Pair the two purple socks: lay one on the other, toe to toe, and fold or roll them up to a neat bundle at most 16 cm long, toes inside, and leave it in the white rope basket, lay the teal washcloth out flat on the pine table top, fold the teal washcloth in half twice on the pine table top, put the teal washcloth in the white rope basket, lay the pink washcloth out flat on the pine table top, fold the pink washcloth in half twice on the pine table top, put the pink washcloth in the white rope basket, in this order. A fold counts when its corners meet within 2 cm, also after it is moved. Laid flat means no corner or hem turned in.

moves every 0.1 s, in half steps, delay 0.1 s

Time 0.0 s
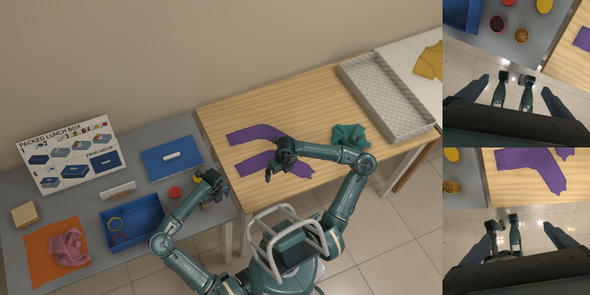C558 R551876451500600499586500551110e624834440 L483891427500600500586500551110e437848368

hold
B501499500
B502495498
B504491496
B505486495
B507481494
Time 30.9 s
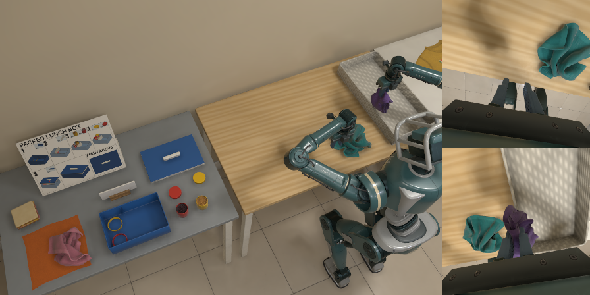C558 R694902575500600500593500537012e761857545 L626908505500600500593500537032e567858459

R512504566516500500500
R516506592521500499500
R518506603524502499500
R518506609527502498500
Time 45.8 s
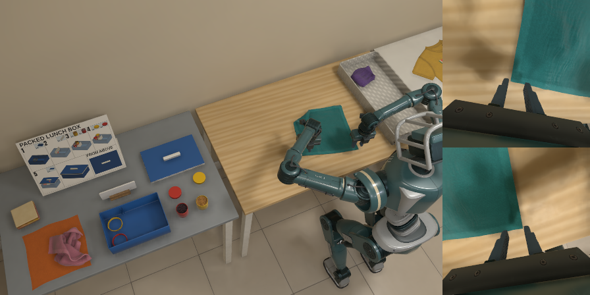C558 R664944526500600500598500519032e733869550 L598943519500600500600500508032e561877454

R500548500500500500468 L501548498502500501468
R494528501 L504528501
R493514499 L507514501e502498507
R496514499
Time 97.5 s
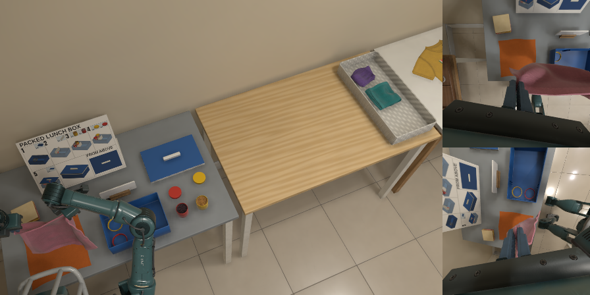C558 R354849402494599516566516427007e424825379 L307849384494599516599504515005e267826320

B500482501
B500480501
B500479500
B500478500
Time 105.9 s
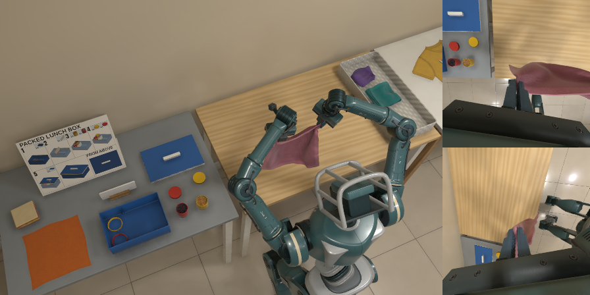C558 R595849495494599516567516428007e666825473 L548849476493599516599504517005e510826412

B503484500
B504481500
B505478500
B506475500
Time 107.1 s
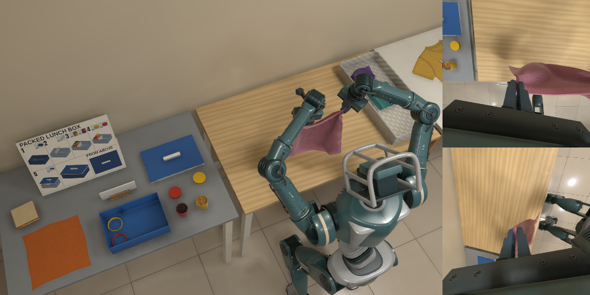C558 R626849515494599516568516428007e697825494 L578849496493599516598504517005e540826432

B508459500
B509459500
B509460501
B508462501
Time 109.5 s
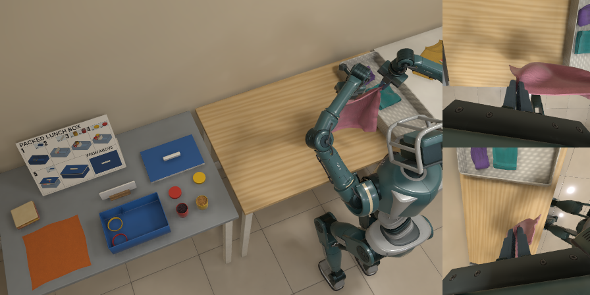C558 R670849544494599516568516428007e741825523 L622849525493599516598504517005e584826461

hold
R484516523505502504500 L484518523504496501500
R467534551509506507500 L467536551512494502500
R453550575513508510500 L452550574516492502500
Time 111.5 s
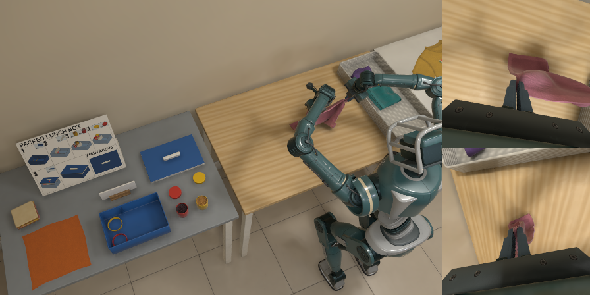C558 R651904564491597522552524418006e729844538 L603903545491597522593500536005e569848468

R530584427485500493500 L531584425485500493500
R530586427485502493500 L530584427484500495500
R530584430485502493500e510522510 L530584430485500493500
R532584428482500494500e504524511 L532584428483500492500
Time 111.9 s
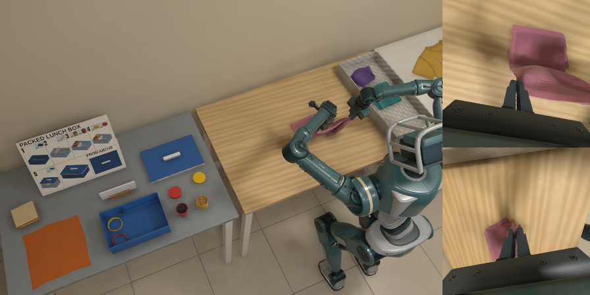C558 R657921548495599512553512416006e732849541 L609921529495599512593500536005e565854465

R532584428484500495500e501526511 L530584427485500493500
R531584425487500494500 L531584425487500494500
R530580427489500494500 L531580425488500496500
R531572422492500497500 L533572424492500497500e494522501
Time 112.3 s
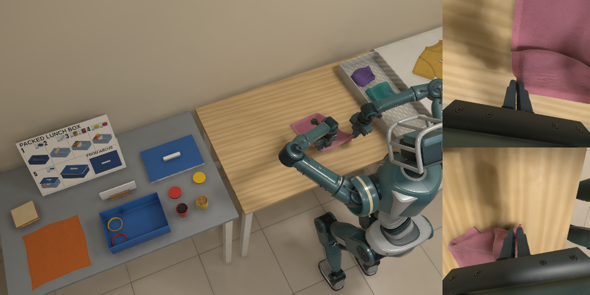C558 R663939533499600502553502415006e731855543 L616939513499600502593500536005e562861465

R533564419496500499500 L534562422
R533540426 L531540425
R529518434498500499534 L525518433498500499536
R524490450 L504488457
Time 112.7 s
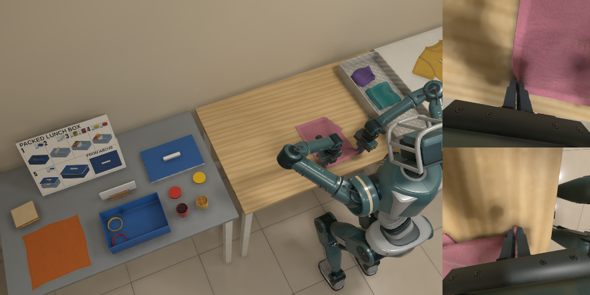C558 R670948517500600501553501415006e730857544 L622948498500600500593500536009e561864464

R519466467498496499540 L485462480500500500539
R509434489500478500531e526460487 L481434498
R501414506500460500534e534458483 L487416507499500502532
R496416518500442500500e536470487 L493418512
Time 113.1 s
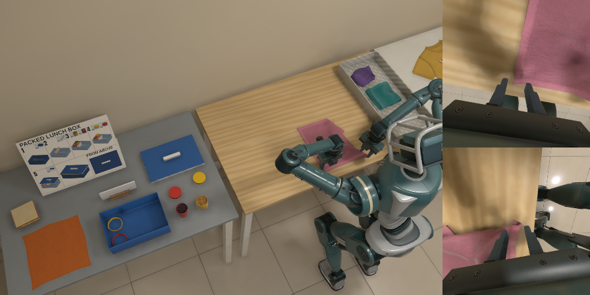C558 R672938514500600501561501421039e733853543 L619938496500600501593500536041e558861458

R495432522498432499527e531488494 L494432513498498499525
R494438523498428499500e524492496 L495438516
R494440523498428499521e521496496 L494440518500500500519
R496440525500426500500e518496497 L495440516
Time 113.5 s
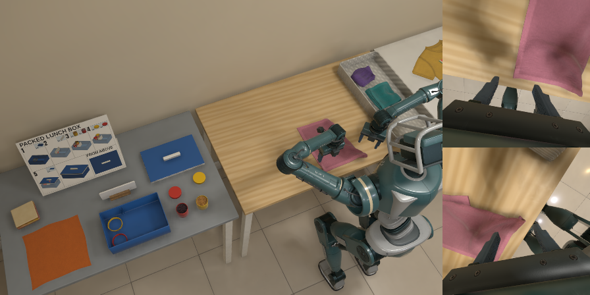C558 R671922519500600500593500464079e740848540 L618922499500600500593500537079e559853453

R496440525500426500515 L495440516500500500515
R494438523500426500500 L495438516500498500500
R495442522501430498509 L496442515500498500509e511476496
R495452519501440498500 L496452512e511478496
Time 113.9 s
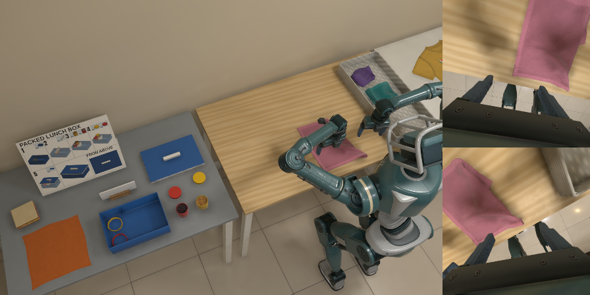C558 R670911523500600500599501510098e743848540 L617910502500600500593500537098e560850452

R496462515500454500500 L495464509
R498480509500474500500 L498480506
R500494503500490500500 L500492503
hold
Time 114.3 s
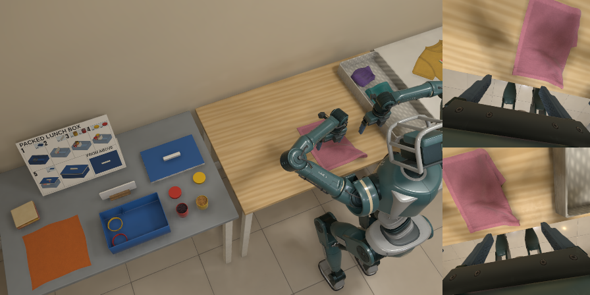C558 R670904526500600500593500537100e743848540 L616904504500600500593500537100e562847451

hold
R478514485500520500493 L490514525500500500492
R454528471500542500481 L480530551500500500481
R436542462500558500500e424482493 L471542572500502500500
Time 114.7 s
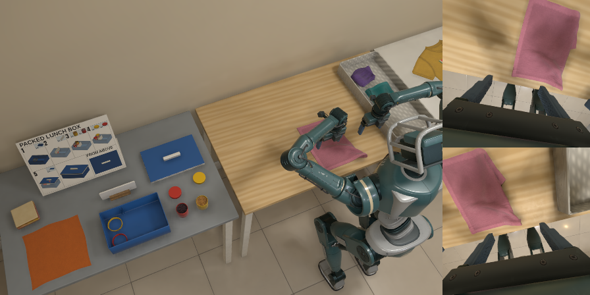C558 R665907523500600500597500524086e738848540 L615907509500600500593500537087e562848454

R428546456500566500484 L469546580500502500483
R425548450500572500500 L469548588500502500500e516520554
R425548450502574501486 L468548589500502500486e520520555
R426548452502572501500 L468548589502502501500e522524553
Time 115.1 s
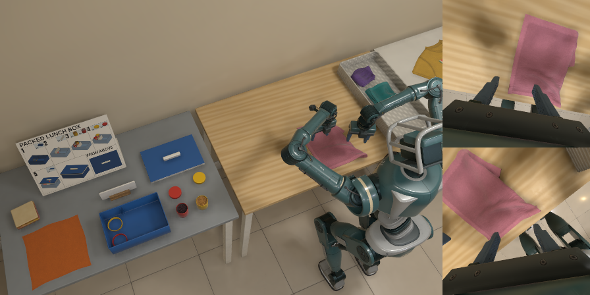C558 R650917513501600500597499475061e718844537 L608916527501600499593500536062e565853465

R425548450500572503486 L469548588502502501486e525528556
R422548451499572502500 L466548588502502501500
R425548450499572502487 L467548586502502501487
R426548452500570503500 L469550588
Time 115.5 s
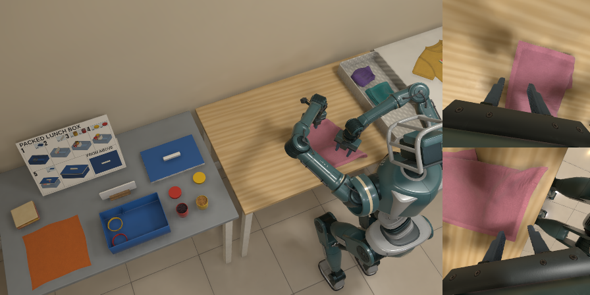C558 R636925504501600500576499435044e703845532 L603925543500600499594500535044e569857474

R429550454500568503493 L470550583503502500493
R446556465500552503500 L476556565
R463564476500536500500 L484564546502502501500
R480564489500518500500 L494564523
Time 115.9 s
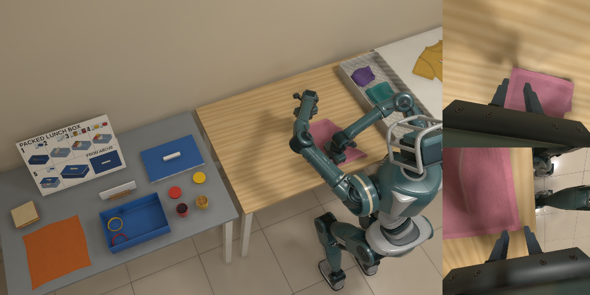C558 R623937496500600500542500409032e686849523 L597936558500600500594500534032e577867485

R492560497e482544506 L498562509
R500554500e492554519 L499556502
R500550500499500502468e497556520 L500550500500500500468
R498530506e498534512 L503530502
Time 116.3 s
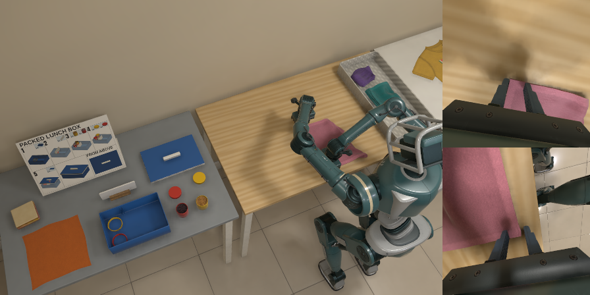C558 R621950495500600500537500407030e681861524 L597950560500600500594500533028e579875489

R498516506500500500500e501516506 L506514502
R499516504
L498514499
hold
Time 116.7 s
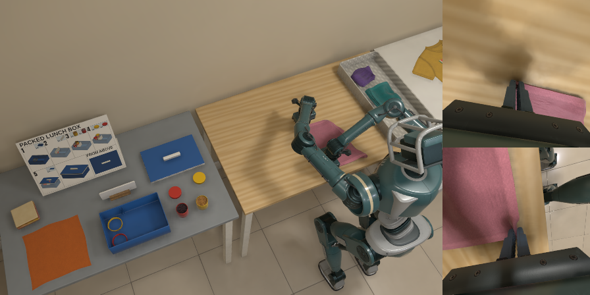C558 R620950497499600502537502407005e681862525 L598950560500600500594500533004e580876489

hold
hold
R516492515498490496500 L491492498500490497500
R527468537499480492500 L483466499502480494500
R534440560503472490500 L478440503505470491500
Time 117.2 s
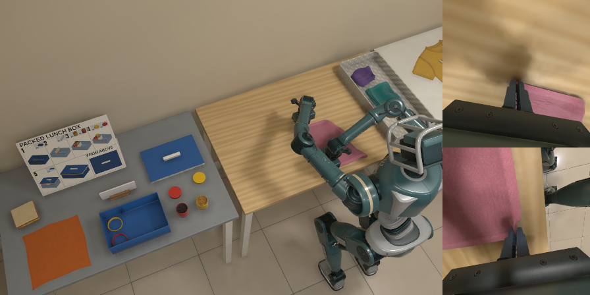C558 R623948501502600501543500410004e684861527 L596948560502600501592498539004e578875488

R538424568506468489500 L480422502505468491500
R540420572507468491500 L476420501505466491500e485458478
R540420575507466491500 L475420503506464489500
R540422572507466491500 L478422503507466491500
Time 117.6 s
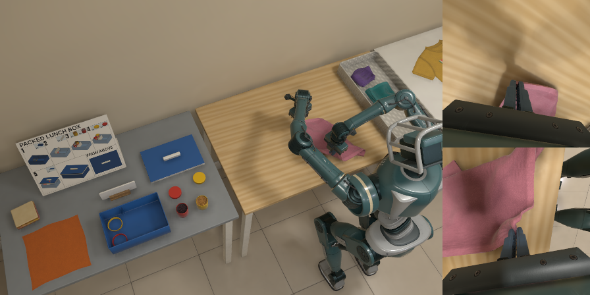C558 R631931515507600507563501422004e695853532 L592931561508599506579490560004e575867483

R540422572507468491500 L478422503506466492500
R537422575509466492500 L479422504508464493500
R535424579509466492500 L481424505509462492500
R531428580509464492500 L488430508509462492500
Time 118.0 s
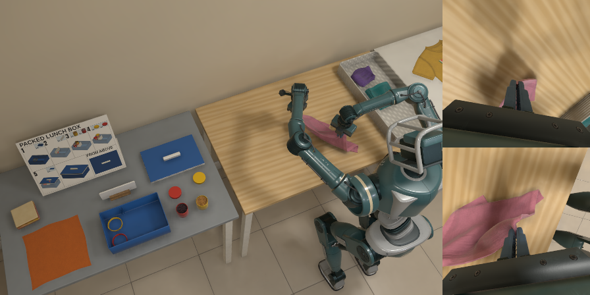C558 R639915531510598515579501439004e706847534 L587915562511598514561482577004e572861479

R527432585512462492500 L493432512511460493500
R522436591513460493500e534478499 L500436516512460494500
R518440593514460496500e531482499 L503440518512458494500
R514442598514458496500e532488502 L507442521512456494500
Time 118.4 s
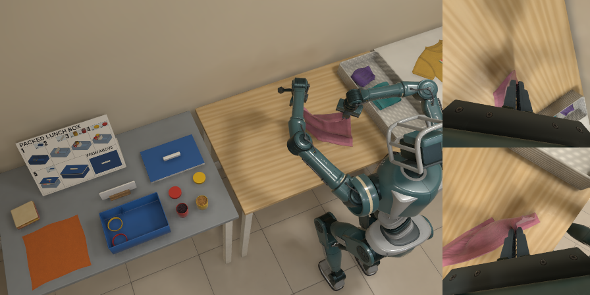C558 R644901550509596526593501463004e714842534 L587901565510596525535473590004e572855476

R513444600514456496500 L511444522514456496500
R513444600515456497500 L513444523515456497500
R511444598516456500500 L511446522514456498500e519460495
R511444598516458500500 L511444522516456500500
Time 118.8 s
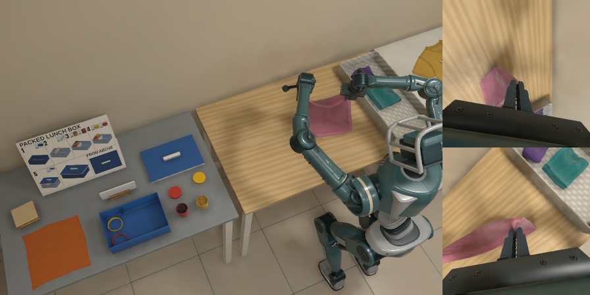C558 R647891568503593535599501490004e718842535 L589891569504593536508464593004e574850475

R511444598514456501500 L513444523514454501500
R511446598514456501500 L512446520514454501500
R515450591513458503500 L516452515512456502500
R524486547503466500500 L522484485502464501500
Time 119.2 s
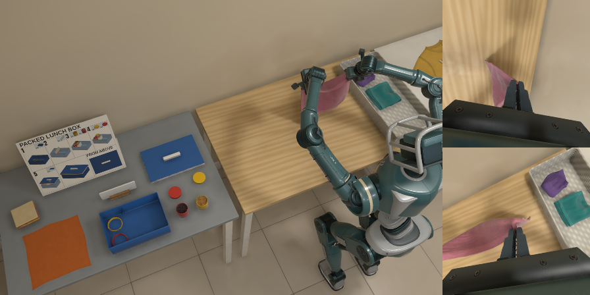C558 R650878591488589544597502524004e724843537 L592878573488589545476454585004e582840476

R532524498492474497500 L531524451490472497500
R535556453485484493500 L536556429482484494500
R533568429479494491500 L535570423479494491500
R534578422477500490500e539514505 L532578421479500491500e473506473
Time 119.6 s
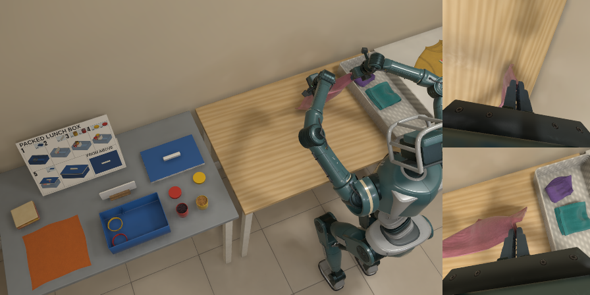C558 R657887584486593534593501536004e734847540 L599887561486593534464463586004e579838471

R531580425479500491500e536514506 L530578424480500489500e475508477
R531582425482500494500 L531580425482500491500
R531584425482500494500 L533584426483500492500
R532584428485500493500 L532586428484500495500
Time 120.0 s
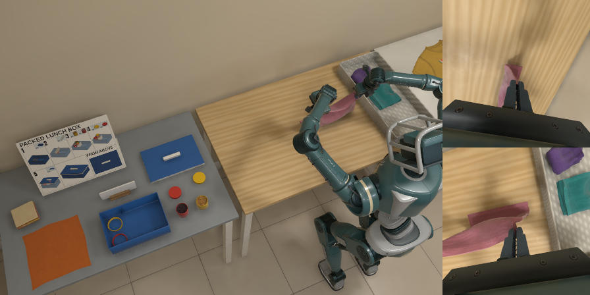C558 R663904568491597522594501535004e741851541 L605904545491597522462476589004e574841467

R530584427485500493500 L532584428484500495500
R529584428485500493500 L530582427483500492500
R530582430483500492500 L529582428483500492500e487520497
R530584430485500493500e512526507 L529584428485500493500e492518501
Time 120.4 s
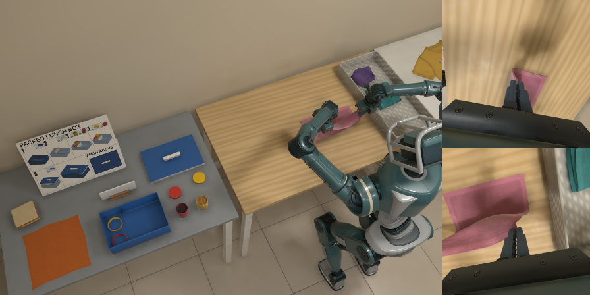C558 R669920555495599512594500535004e745855543 L610919531495599512461487591004e570844466

R532584428484500495500e511526506 L532584428485500493500
R530582427487500494500 L532580428487500494500
R530580427488500496500 L531580425488500496500
R533574424 L531574422e482542506
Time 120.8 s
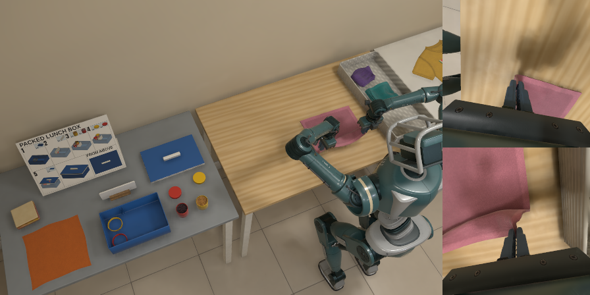C558 R675939538500600501594500535004e747863544 L617939514499600502461498592004e568850467

R535562421 L533562419e482542503
R531540425498498499500 L530540427498500499500e492520501
R529516438498498499536 L527516437498500499536e498502499
R528486468500500500500 L522484453
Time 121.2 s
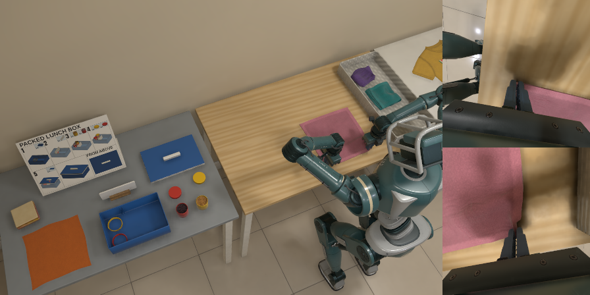C558 R681948524500600500594500535004e748867545 L623948500500600500461499592004e566855468

R526460500500506500531 L514458470500500500530
R507442526500528500500 L499444502
R489440540498552499512 L487442533498502499510
R476454550498568499500e497474495 L475454554
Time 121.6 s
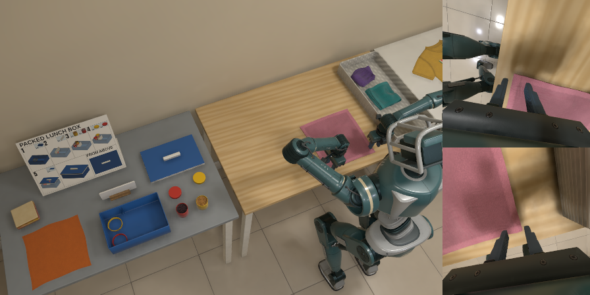C558 R684938526500600500599500517037e754862543 L624938498500600501461499592036e565850463

R472470554500574500500e484480498 L471470562
R471480556500576500500e482486501 L473480563
R470480558500578500496e480488502 L473480563500500500497
R471480556500578500500e476488501 L473480563
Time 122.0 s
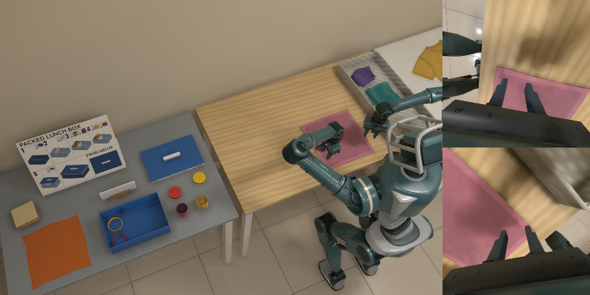C558 R678932538500600500593500462033e750859543 L618932511500600500462500592033e566850464

R471480556502578501500e476488501 L473482563
R471480556502578501500e473490502 L472482564
R472482554502574501497e472490500 L471482562502502501497
R475484547500566500500 L476484553
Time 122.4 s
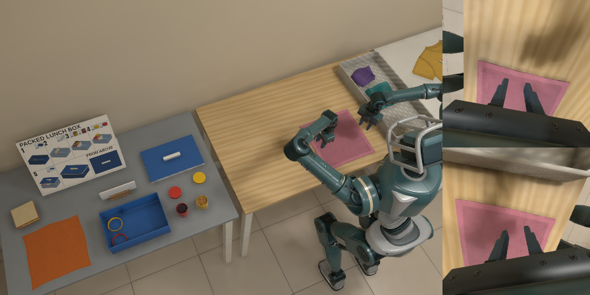C558 R672928549500600500559500419030e745856543 L613928524500600500462500593030e568851467

R480486535500552500500 L483486540
R489492520500528500500 L490492523500500500500
L495498509
hold
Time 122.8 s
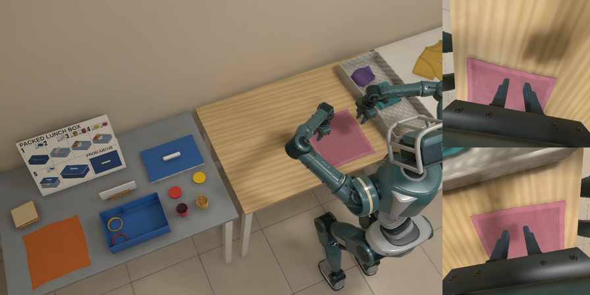C558 R670927554500600500538499407030e742856543 L610926530500600500462500593030e569852470

R500500500502500501500
hold
hold
R508534499500500500503 L507534501500500500503
